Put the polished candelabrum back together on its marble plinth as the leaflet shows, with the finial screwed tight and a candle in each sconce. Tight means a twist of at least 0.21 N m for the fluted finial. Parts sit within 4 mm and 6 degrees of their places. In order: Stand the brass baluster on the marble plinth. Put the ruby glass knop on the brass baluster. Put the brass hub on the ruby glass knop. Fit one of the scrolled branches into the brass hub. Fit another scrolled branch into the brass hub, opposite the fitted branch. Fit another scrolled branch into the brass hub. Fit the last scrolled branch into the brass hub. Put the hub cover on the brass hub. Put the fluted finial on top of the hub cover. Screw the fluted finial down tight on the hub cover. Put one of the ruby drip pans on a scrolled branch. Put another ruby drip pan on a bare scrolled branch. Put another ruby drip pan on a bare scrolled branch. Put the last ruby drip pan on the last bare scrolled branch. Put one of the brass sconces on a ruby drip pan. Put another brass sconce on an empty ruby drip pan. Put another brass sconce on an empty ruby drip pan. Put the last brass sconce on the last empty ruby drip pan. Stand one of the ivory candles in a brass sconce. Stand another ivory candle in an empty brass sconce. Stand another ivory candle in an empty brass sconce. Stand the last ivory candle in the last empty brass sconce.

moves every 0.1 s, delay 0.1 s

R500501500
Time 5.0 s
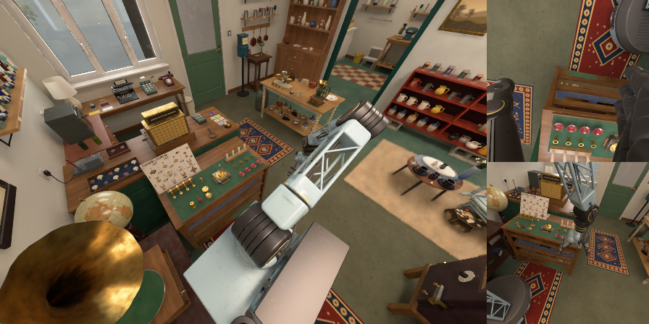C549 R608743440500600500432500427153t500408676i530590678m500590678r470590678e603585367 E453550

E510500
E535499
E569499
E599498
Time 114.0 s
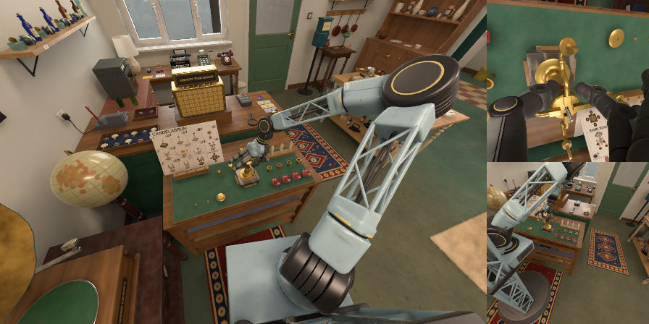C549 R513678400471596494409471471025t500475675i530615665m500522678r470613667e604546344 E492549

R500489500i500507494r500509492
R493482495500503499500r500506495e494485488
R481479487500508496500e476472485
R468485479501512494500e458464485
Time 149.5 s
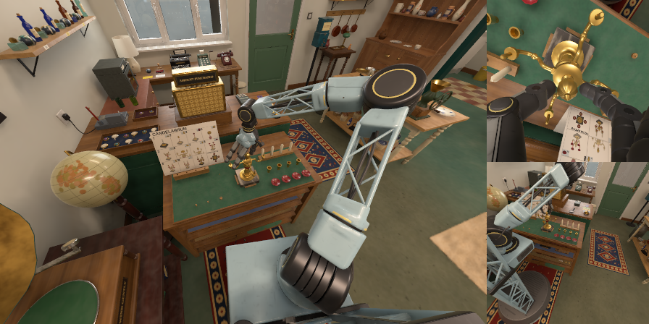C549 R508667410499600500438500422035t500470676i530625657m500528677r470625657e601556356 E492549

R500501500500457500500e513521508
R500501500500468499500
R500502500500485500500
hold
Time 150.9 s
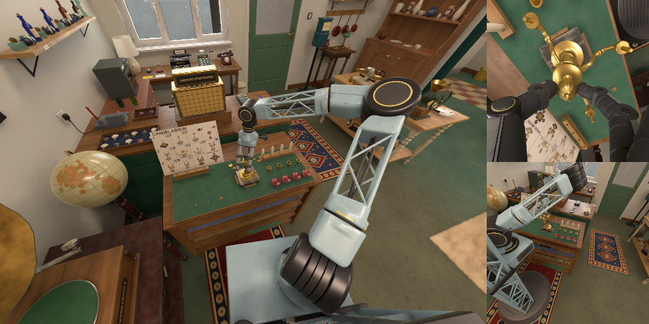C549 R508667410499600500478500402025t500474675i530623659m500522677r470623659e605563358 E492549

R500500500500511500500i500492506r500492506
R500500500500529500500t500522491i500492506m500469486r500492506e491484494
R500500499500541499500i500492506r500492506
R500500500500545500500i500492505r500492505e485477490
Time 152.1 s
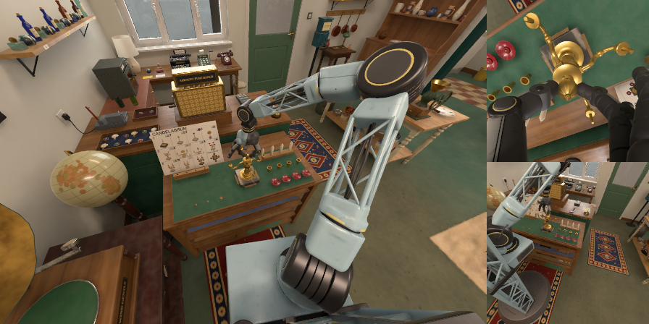C549 R508667410500600500407500538023t500476675i530598675m500522677r470597675e585539348 E492549

R501500499500547500500i500498501r500498501
R501500499500547500500i500497501
R501500499500548500500e477483489
R501500499500549500500
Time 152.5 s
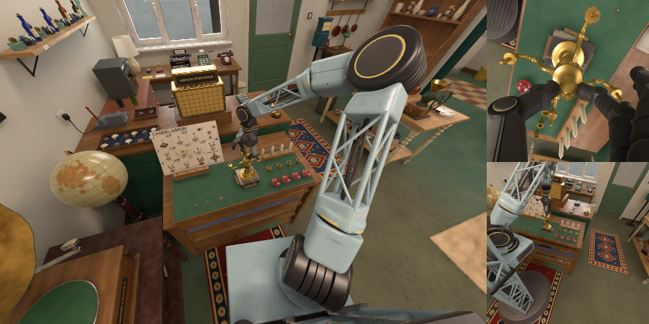C549 R508667410500600500454500589023t500476675i530594676m500522677r470595676e576532344 E492549

R501500499500549500500
R500500499499549499500e477487489
R501500499499550499500
R501500499500550500500t500520492m500470486
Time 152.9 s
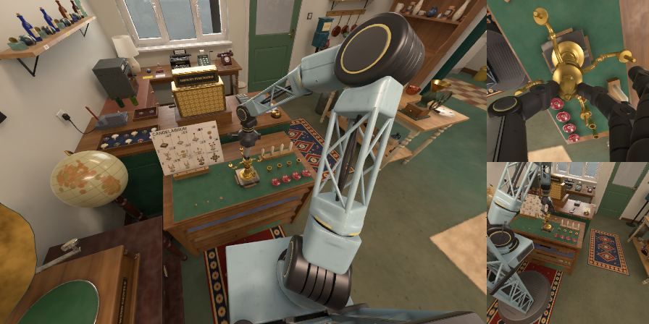C549 R508667411500600500526500596023t500476675i530594676m500522677r470595676e565527340 E492549

R501500498500550500500e481490490
R501500498500549500500
R501500499499549500500
R500500498499549500500e482493491
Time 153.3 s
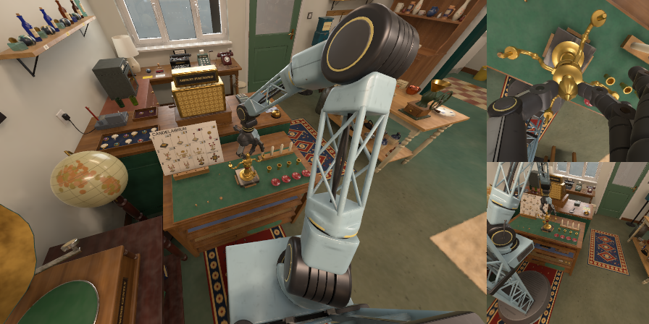C549 R508667411500600500584500554023t500476675i530594676m500522677r470595676e556524337 E492549

R500500498500548500500
R500500498500548500500
R500500498500548500500e484494492
R500500498499547500500
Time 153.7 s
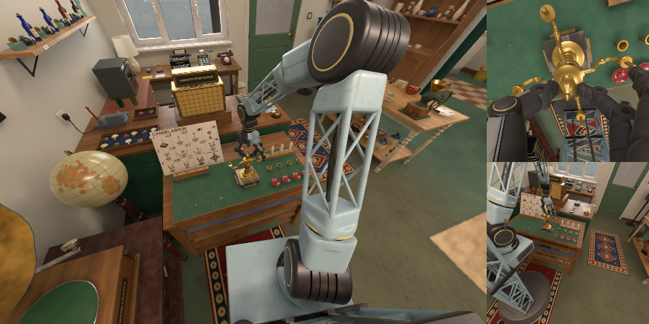C549 R509667411500600500599500484023t500476675i530594676m500522677r470595676e549522334 E492549

R500500498499547500500
R499500498500547500500t500519493m500473489
R499500498500533500500t500508497m500487496
R499500498500514500500t500499500m500499500
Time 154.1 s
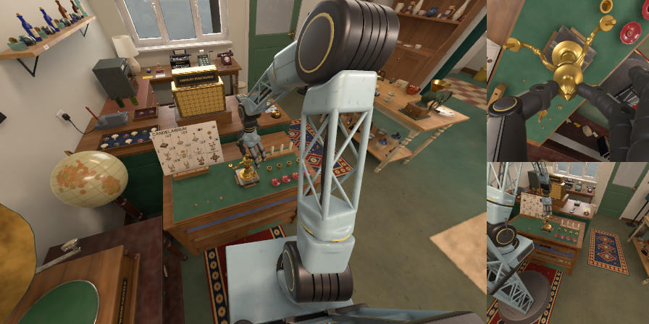C549 R508667411499600500571500429024t500475675i530594676m500522677r470595676e542521332 E492549

Rm500501500
R499500499
Rt500500499
Rt500498500i500502499m500501500r500502499
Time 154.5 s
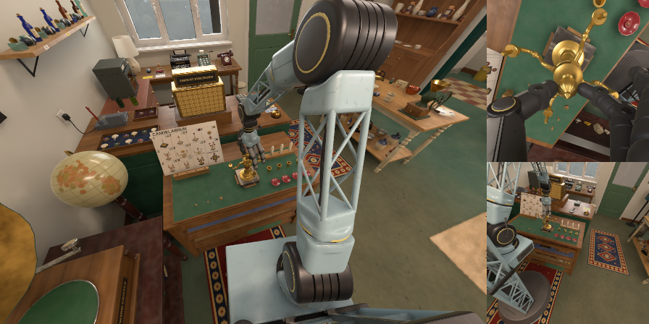C549 R508667410499600500569500428029t500472675i530595676m500525678r470595676e542520332 E492549

Rm500502500
Rt500498500m500502499
Ri500503499r500503499
Ri500515492m500501500r500515492
R500501500500486500500t500499500i500520488m500502501r500517490e509500500
R500501500500467500500i500519488r500519487
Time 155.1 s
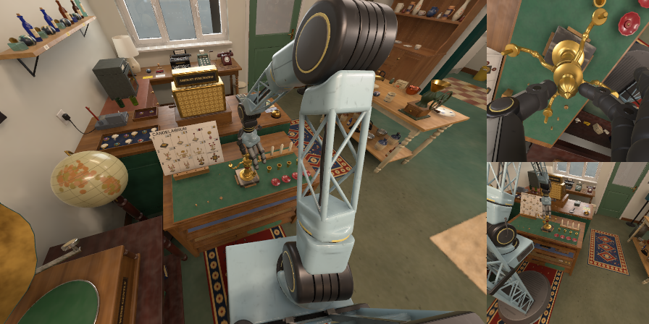C549 R508667410499600500574500433033t500471675i530608669m500527677r470608669e543521332 E492549

R501501500500455500500i500515490r500514489
R500501500500452500500i500509493r500510492
R500501499500452500500i500505495r500506495e519503504
R501501500500453500500t500499500i500503497
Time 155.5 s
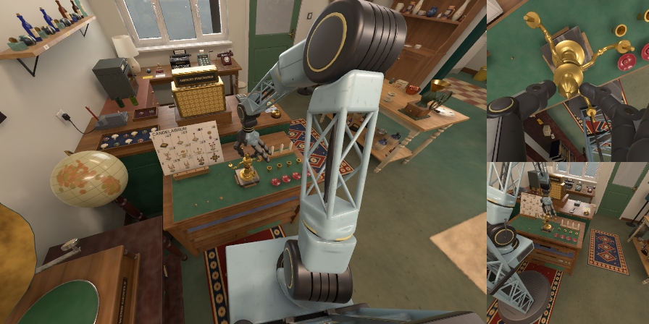C549 R508666410500600499600500496034t500471675i530622659m500527678r470623658e550522335 E492549

R501502500500453500500
R499502500500452500500r500501499e519504505
R499501500500451500500
R501501500500451501500
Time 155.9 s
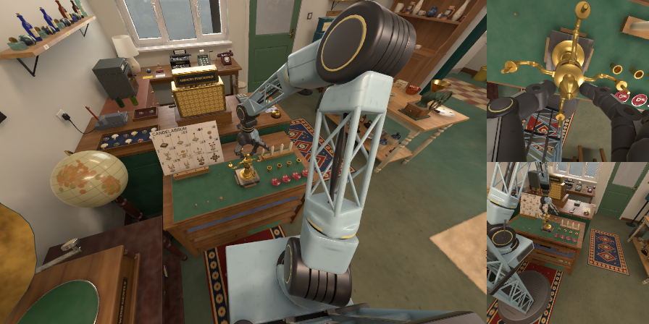C549 R508667410501600500578499563035t500470675i530625657m500527678r470624657e558524337 E492549

R500501499499451501500e522507506
R500501500500451500500
R501501500500451500500e523508507
R500501500500450500500
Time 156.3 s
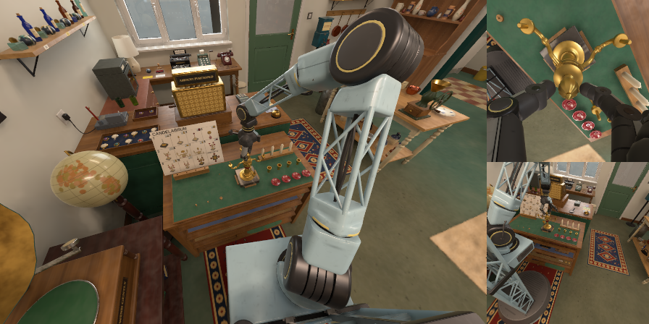C549 R508667410501600500515500599035t500470675i530625657m500527678r470624657e567528341 E492549

R500502500500450500500e525511508
R500502500500451500500
R500501500500451500500
R500501500500451500500e525515508
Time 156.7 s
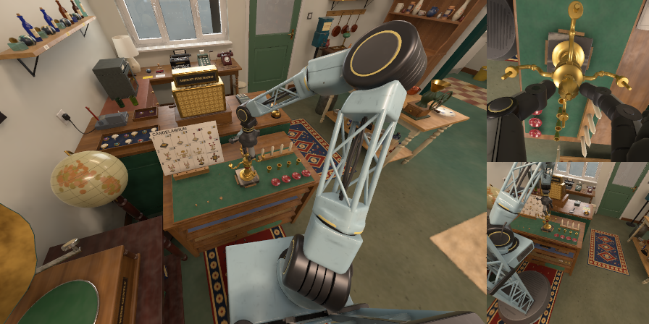C549 R508667410501600501444500583035t500470675i530625657m500527678r470624657e576533344 E492549

R500502500500451500500
R501502500499452500500
R500501500499453500500e524518509
R500501500500453500500
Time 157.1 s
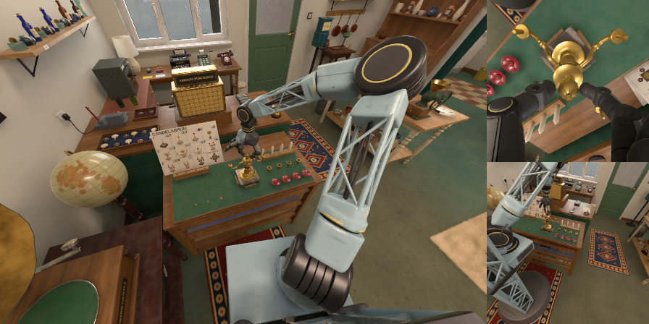C549 R508667410500600500403500526035t500470675i530625657m500527678r470624657e587541349 E492549

R501502500500453500500e523519509
R500501500500454500500
R500502500500455500500e520521509
R500502500500455500500
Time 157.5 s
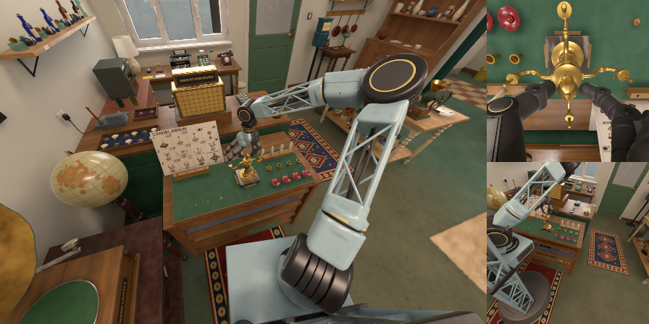C549 R508667410500600500409500458035t500470675i530625657m500527678r470624657e596550353 E492549

R500501500500454500500e518522509
R500501500500455500500
R500502500500456500500e515521508
R499502500501459500500
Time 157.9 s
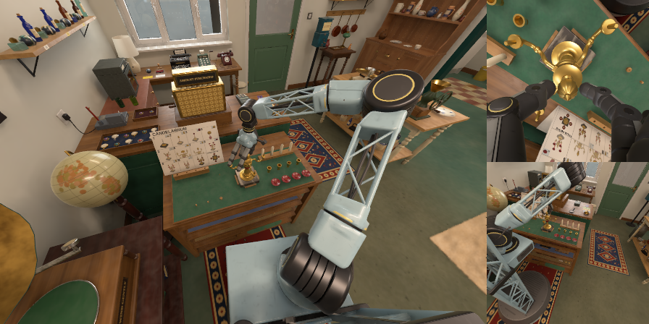C549 R508667410499600500456500410035t500470675i530625657m500527678r470624657e603560357 E492549

R500501500501473500500
hold
R500501500500499499500e501502500
Re500502501
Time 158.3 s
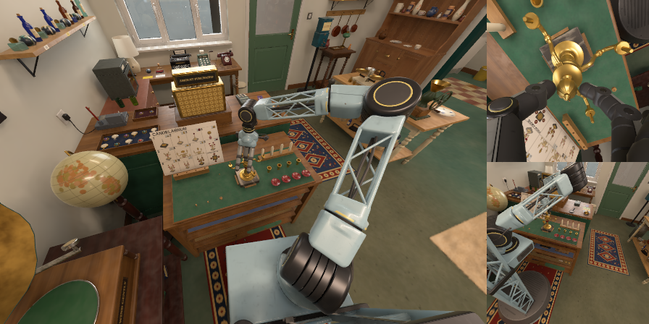C549 R508667410500600501479501402035t500470675i530625657m500527678r470624657e606563358 E492549

hold
Rm500499500
Rt500504500m500496500
hold
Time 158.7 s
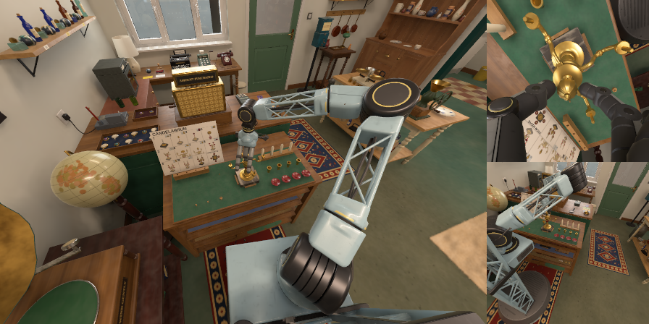C549 R508667410500600501478501402033t500470675i530625657m500526678r470624657e606563359 E492549

Rm500496500
Rt500504500m500496500
Rt500502500m500496499
Rt500510497i500496504m500484494r500496504
Rt500518493i500493506m500472488r500493506
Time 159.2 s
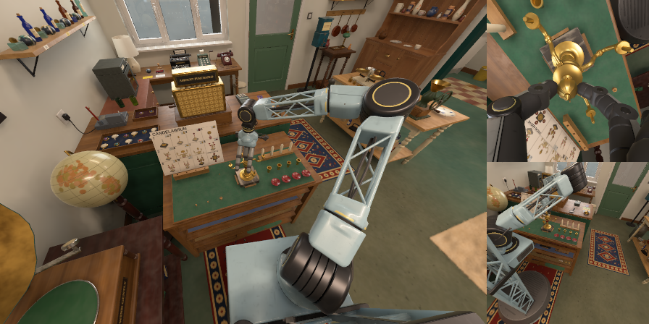C549 R508667410500600501478500402025t500474676i530624657m500522677r470624657e605563359 E492549

R500501500500502500500t500521492i500493506m500469486r500493506
R500501500500516500500t500521492i500492506m500469486r500492506
R500500500500533500500i500492506m500470487r500492506
R500500500500542500500t500519493i500492506m500471488r500492506e487477490
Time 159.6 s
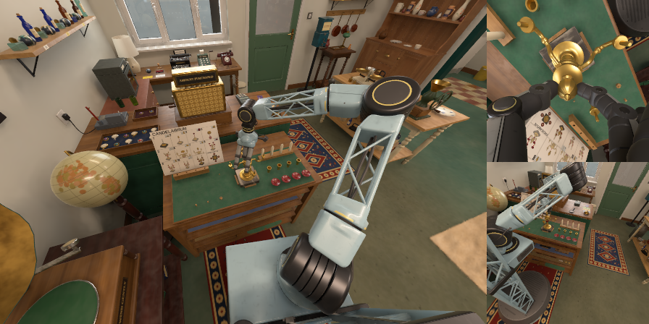C549 R508667410500600500456500410023t500475675i530614665m500521677r470614665e603559357 E492549

R500500500500545500500i500492505m500472488r500492505
R500500500500546500500t500518493i500492505r500492505e485476489
R500501500500546500500t500517494i500492505m500473489r500492505
R500501500500545500500i500492505m500474489r500492505
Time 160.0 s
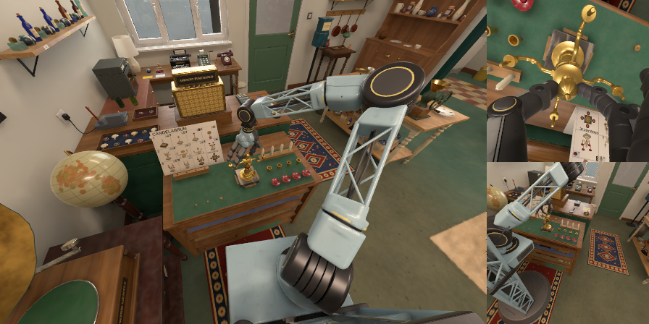C549 R508667410500600500409500458023t500475675i530605672m500521677r470605672e596550354 E492549

R500500500500546500500i500493504e481477488
R501500500500547500500t500516494i500496502
R501500499500547500500m500475490r500499500e479478487
R500501499501547500500i500499500
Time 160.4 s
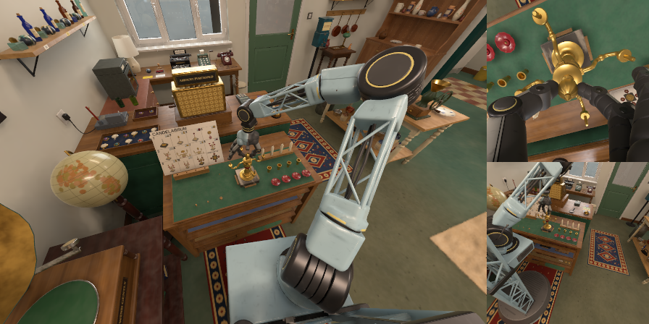C549 R508667410500600500403500526023t500475675i530598675m500522677r470599675e587541349 E492549

R500501499500548500500e478480488
R501500499500548500500i500498501m500476490r500497501
R501501499500547500500t500515495i500497501e478483489
R501500499500548499500
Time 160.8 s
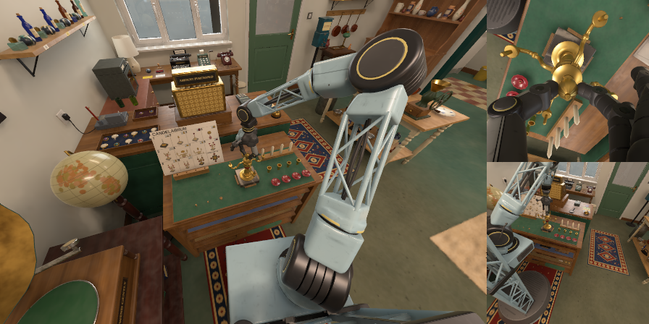C549 R508667411500600501443500582023t500476675i530596676m500522677r470597675e577533345 E492549

R501500499499549500500r500498501
R500501499500550500500t500514495e478487489
R501501499500550500500m500476491
R501500499500549500500m500477491
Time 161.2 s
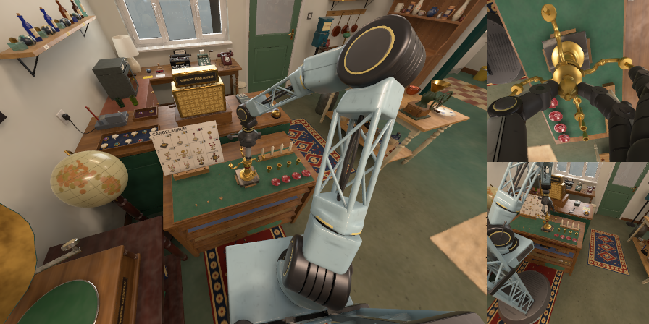C549 R508667411500600500514500599023t500476675i530594676m500522678r470595676e567528341 E492549

R500501499499549499500e478489490
R501501499499550500500
R501501498500550500500
R500500498500549500500e481491490
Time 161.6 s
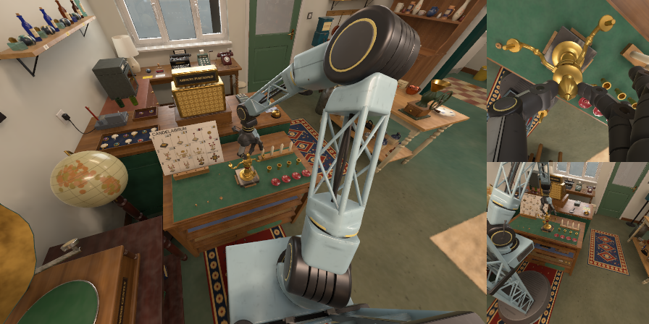C549 R508667411500600500577500564023t500476675i530594676m500522678r470595676e558524337 E492549

R500500498500548500500
R500501498499548500500
R500501498499548499500e483495492
R500500498500547500500t500513495m500478491
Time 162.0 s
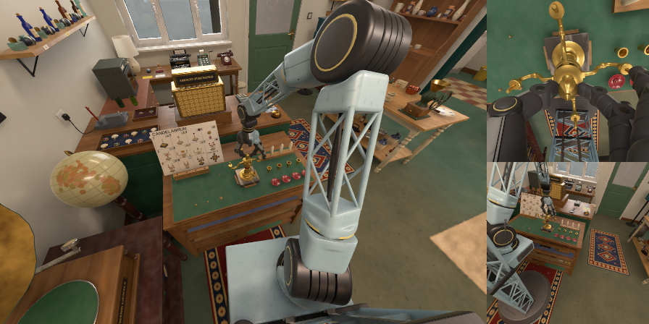C549 R508667411500600499600500497023t500476675i530594676m500522678r470595676e550522335 E492549

R500500498500547500500m500478492
R499501498500548500500
R499501499499544500500t500510496m500484494e486496493
R499500499500527500500t500503499m500494498
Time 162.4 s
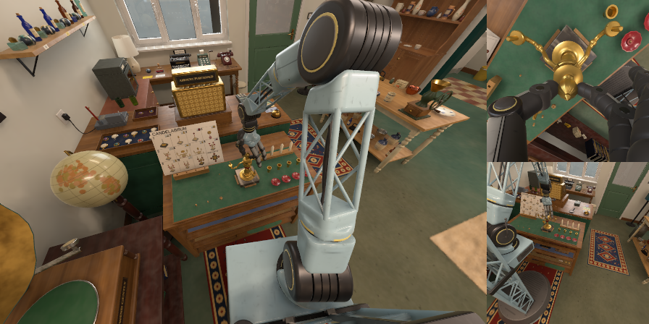C549 R508667411499600500575500434024t500475675i530594676m500522678r470595676e543521332 E492549

R499500499500510500500t500499500m500501500
hold
Rt500499500
Rm500500499
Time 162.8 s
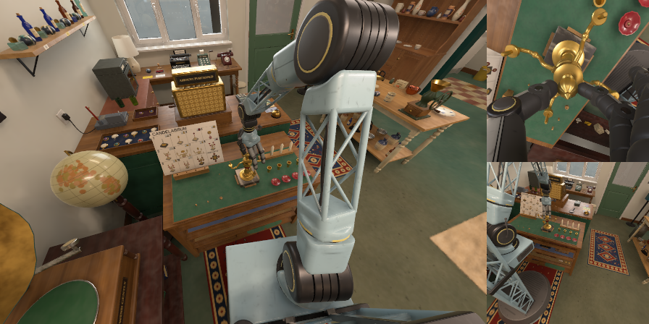C549 R508666410499600500569501427028t500473676i530594676m500524678r470595676e542520332 E492549

Rt500497500m500502500
Rt500496500m500503500
Rt500497500
Rt500499500i500510495m500502500r500510495
R500502500500497500500i500519489r500517491
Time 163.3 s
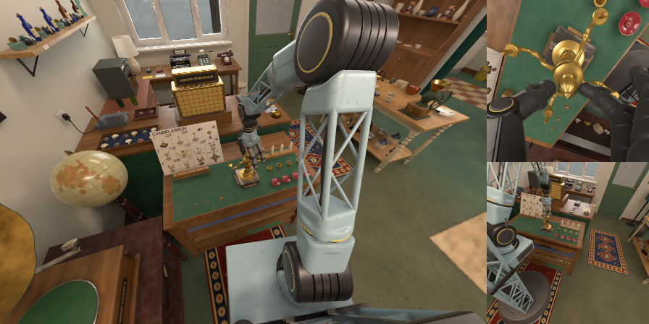C549 R508667410499600500569500428034t500470676i530597675m500527678r470597676e542520332 E492549

R500502500500480500500i500520488m500501500r500520488
R501501500500462500500i500518488r500516489e514501503
R501501500500454500500i500511492r500513490
R500501500500453500500i500508494r500509493e519502504
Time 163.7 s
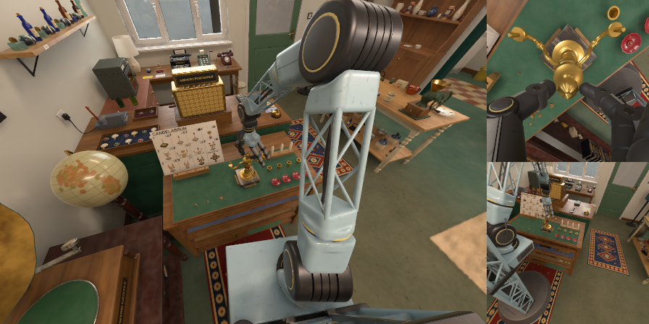C549 R508667410500600500594500466035t500470676i530620661m500528678r470619662e547521334 E492549

R499501500500453500500
R500501500500452500500i500503497r500502498
R501501500500452500500i500501499r500501499e519503504
R501501499500452500500
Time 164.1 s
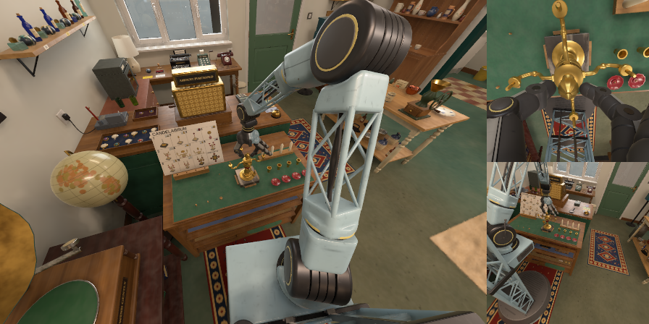C549 R508667411500600500593500536035t500470676i530624657m500528678r470623659e554523336 E492549

R501501499500451500500r500503497
R500502500500451500500e522506506
R499501500500451500500
R501501500499451501500
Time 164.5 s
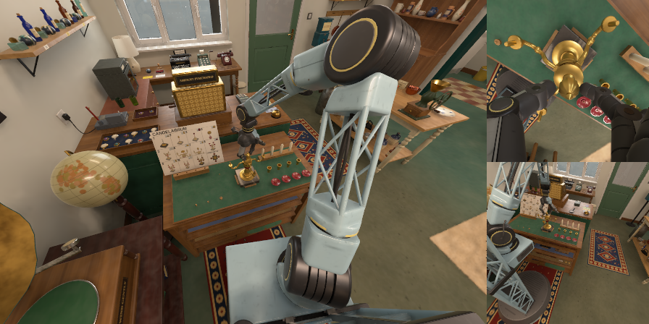C549 R508667410501600500545499589035t500470676i530625657m500528678r470622659e563526339 E492549

R500501499499451500500e524509507
R500501501500451500500
R501502501500450500500
R500502500500451500500e524512507
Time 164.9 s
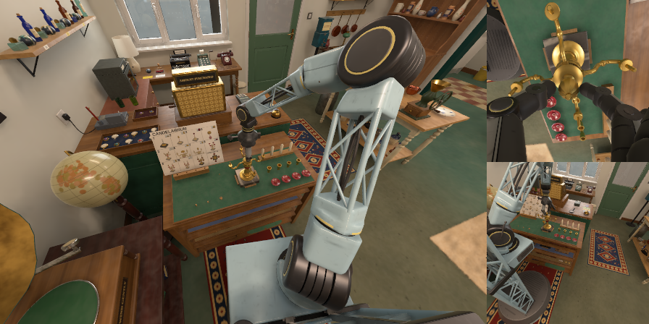C549 R508667410501600500473500596035t500470676i530625657m500528678r470622659e572531343 E492549

R500502499500452500500
R501501500499453500500
R500501500499453500500e525516509
R499502500500453500500
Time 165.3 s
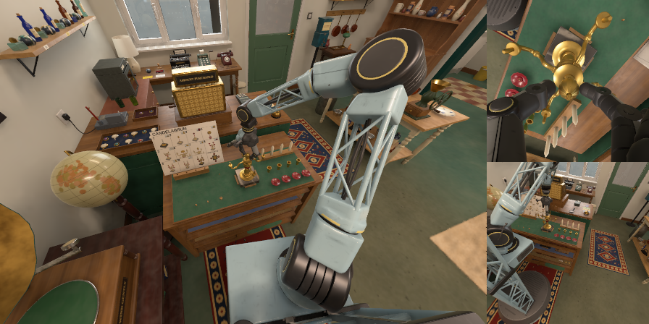C549 R508667410500600500416500555035t500470676i530625657m500528678r470622659e583537347 E492549

R501502500500453500500e524518509
R500501500500452500500
R500501500500453500500e523520509
R500502500500454500500
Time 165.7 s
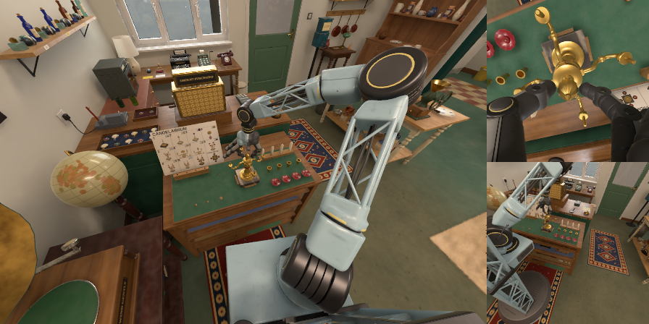C549 R508667410500600501401500487035t500470676i530625657m500528678r470622659e593546351 E492549

R500502500500455500500
R500501500500455500500e518521508
R500501500500455500500
R501502500500455500500e517523508
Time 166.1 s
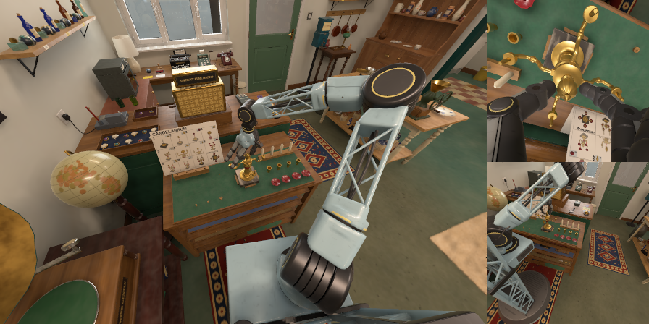C549 R508667410499600500431500428035t500470676i530625657m500528678r470622659e601555355 E492549

R500502500500456500500
R499501500500460500500e512519507
R499501500500476500500
hold
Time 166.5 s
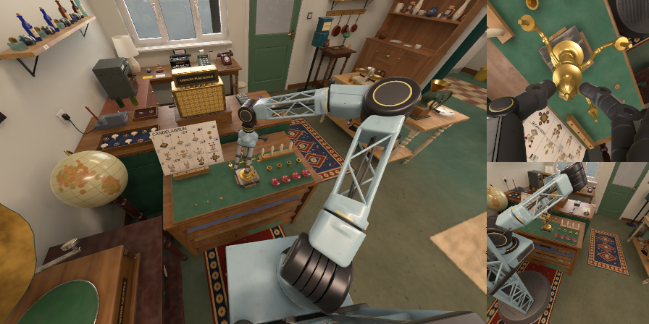C549 R508667410499600500478500402035t500470676i530625657m500528678r470622659e606564359 E492549

R500501500
hold
Rt500502500m500498500r500503498
Rt500505500m500496500
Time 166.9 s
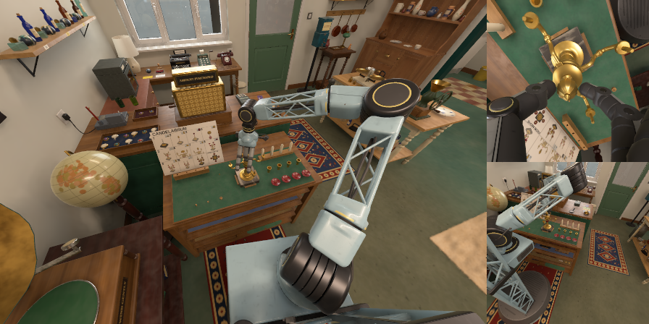C549 R508667410499600500478500402034t500470676i530625657m500527678r470623659e606564359 E492549

Rm500496500
Rt500505500m500496500
Rt500502499i500499501m500497499r500500501
Rt500509497i500495504m500486495r500495504
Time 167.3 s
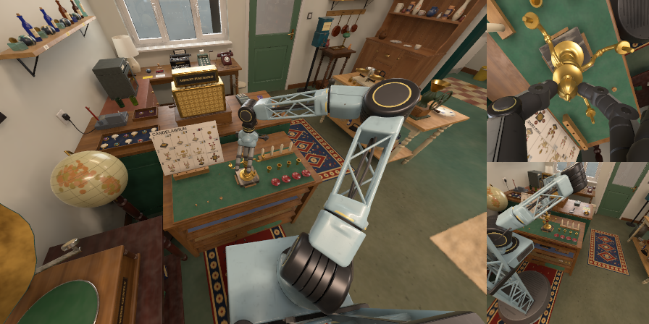C549 R508667410499600500478500402027t500474676i530625657m500524678r470625657e606563359 E492549

Rt500517493i500493506m500474489r500493506
Rt500521491i500493506m500469486r500490508
R500501500500504500500t500522491i500492506m500469486r500494505
R500500500500520500500i500492506r500496503e494488495
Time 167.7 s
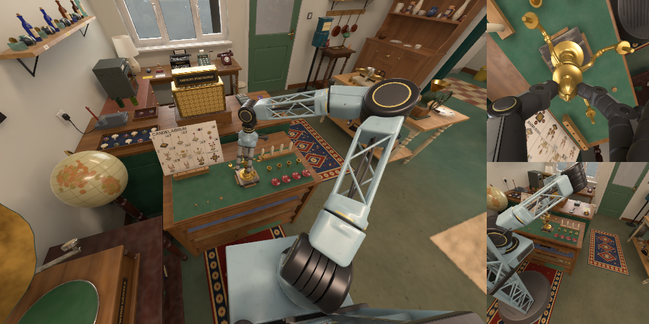C549 R508667410499600500476500403023t500475675i530616664m500521677r470611668e606563359 E492549

R500500499500536499500t500521492i500492506m500470487r500498501
R500500499500543499500i500492505r500498501e486476490
R500500500500545500500t500520492i500492505m500471487r500498501
R500500500501546500500r500495503e484476489
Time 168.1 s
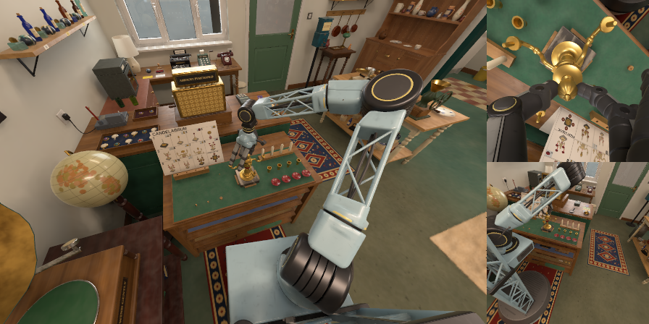C549 R508667410499600500426500432023t500476675i530606671m500521677r470609670e600555355 E492549

R500500499501546500500t500520493i500494503r500494503
R500500500500545500500
R500500500500546500500i500496502m500472488r500495503e480477489
R500500500500547500500t500519493i500496502r500494503
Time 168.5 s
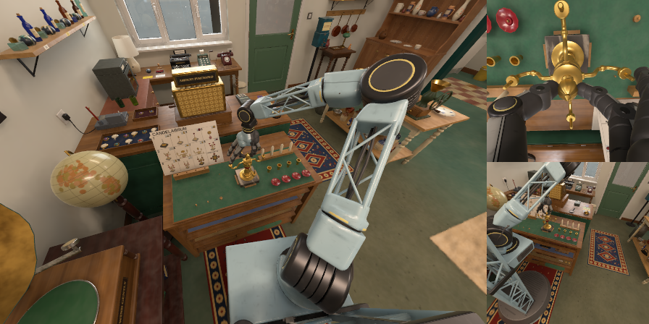C549 R508667410500600501400500494023t500476675i530600674m500521677r470602673e592545351 E492549

R501500499500547500500t500518493i500496502m500473489
R500500499500547500500m500474489r500497501e478480488
R500500500500548500500t500516494i500498501m500475490r500497501
R501500500500548500500i500498501r500497501
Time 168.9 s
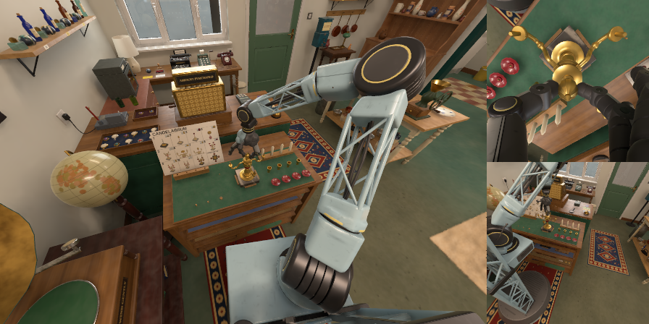C549 R508667410500600500421500561023t500476675i530597676m500522677r470597676e582537347 E492549

R500500499500547500500m500476490e477483489
R500500499500548500500t500515494
R501500499499549500500i500499500
R501500499499550499500e478487490
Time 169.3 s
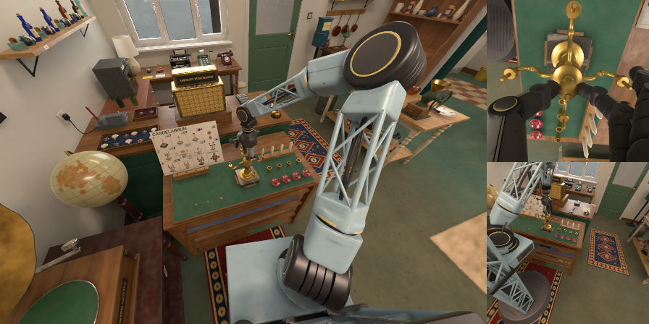C549 R508667411500600500480500598023t500476675i530595677m500522677r470595676e572530343 E492549

R501500499500550500500
R501500499500549500500
R500500499500549500500e479489490
R500500499499550500500
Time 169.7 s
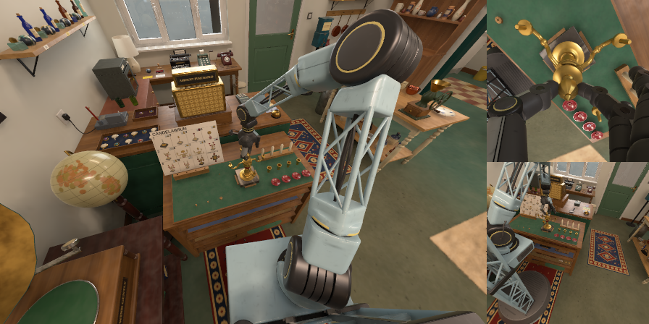C549 R508667411500600500552500586023t500476675i530595676m500522677r470595676e563526339 E492549

R501500498500550500500
R500500498500549499500e480492490
R500500498500549500500
R500500499499548500500
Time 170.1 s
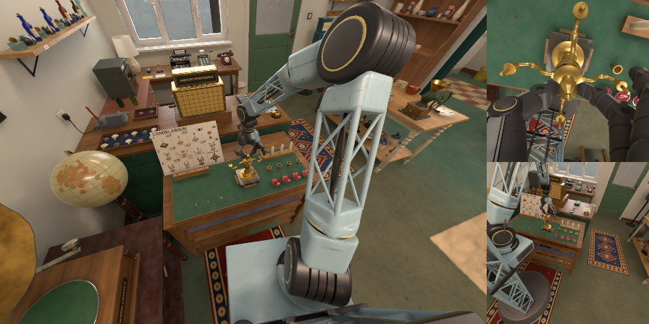C549 R508667411500600500596500529023t500476675i530595676m500522677r470595676e554523336 E492549

R500500498499547500500t500517494m500475490
R500500498500547500500e485494491
R500500498500548500500
R500500498500548500500
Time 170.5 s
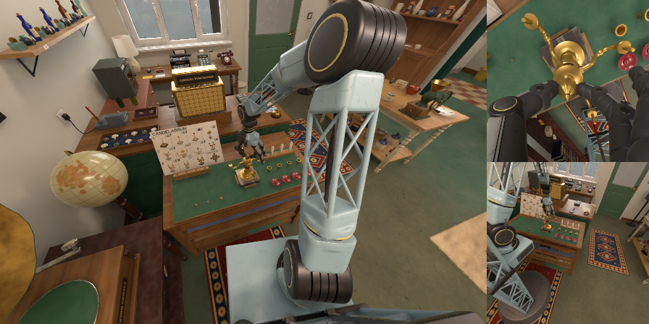C549 R508667411499600500591500459023t500475675i530595676m500521677r470595676e547522334 E492549

R499500499500541500500t500511496m500484494
R499500499500524500500t500503499m500496499
Rt500499500m500501500
hold
